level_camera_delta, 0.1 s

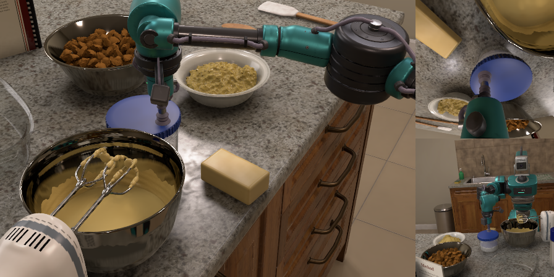R -77 514 751, 0 100 0, -95 0 -32, 0. Camera 603, -1 59 81, 100 1 0

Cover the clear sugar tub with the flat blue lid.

R501507500500500500540
